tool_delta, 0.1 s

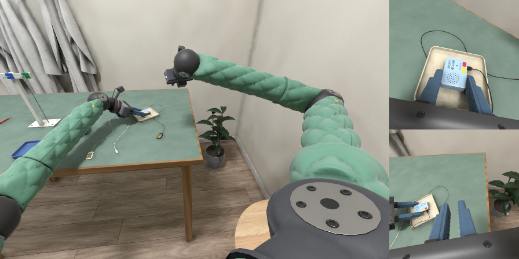R -86 253 750, -29 57 77, 92 -4 38, 15. L -285 434 797, 66 54 52, 62 0 -78, 39. Camera 456, 0 56 83, 100 0 0

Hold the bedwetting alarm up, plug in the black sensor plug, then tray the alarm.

R500500500 L499500501500500500515
